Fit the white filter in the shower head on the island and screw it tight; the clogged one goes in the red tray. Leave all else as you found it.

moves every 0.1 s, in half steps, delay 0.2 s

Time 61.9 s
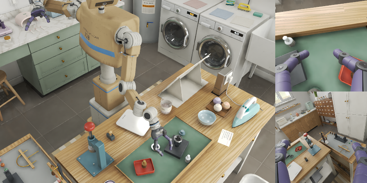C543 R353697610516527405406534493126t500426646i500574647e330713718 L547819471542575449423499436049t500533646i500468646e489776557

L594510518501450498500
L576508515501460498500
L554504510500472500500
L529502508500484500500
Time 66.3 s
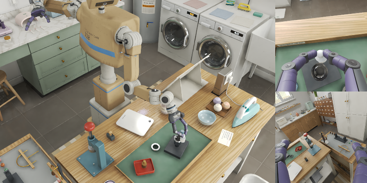C543 R354696610516527405406534493126t500426646i500574647e330713717 L569805492541574447421500439010t500511646i500485646e495778562

L494528515502510501500
L502520505500504500500
hold
hold
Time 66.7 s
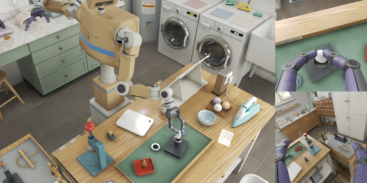C543 R353697610516527405406534493126t500426646i500574647e330713718 L566808498534574442414500450010t500511646i500485646e484775557

hold
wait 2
L501504503
hold
L503502503
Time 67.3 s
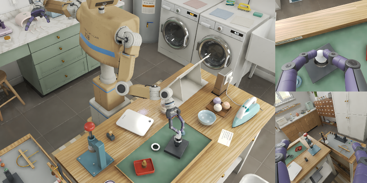C543 R353697610516527405406534493126t500426646i500574647e330713718 L566808498534574442414500450010t500511646i500485646e484775557

L503502503
hold
hold
L500504500502500496500
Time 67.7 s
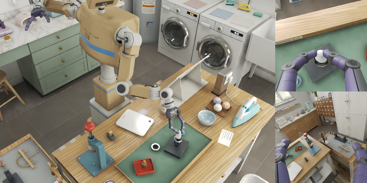C543 R353697610516527405406534493126t500426646i500574647e330713718 L566808499534574442414500450010t500511646i500485646e484774556

L498508499504500491500
L497522501
L499534502
L501540503
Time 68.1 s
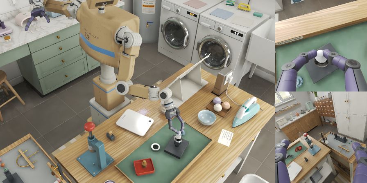C543 R353697610516527405406534493126t500426646i500574647e330713718 L565809498537574443414504450010t500511646i500485646e484776559

L502542501
L502540501
L502538501
L501530503
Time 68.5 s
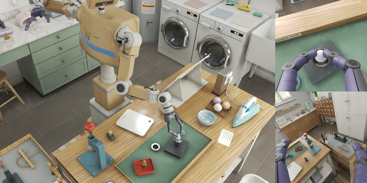C543 R353697610516527405406534493126t500426646i500574647e330713718 L565817498537574443414504450010t500511646i500485646e483776560

L501524503
hold
L502506501
hold
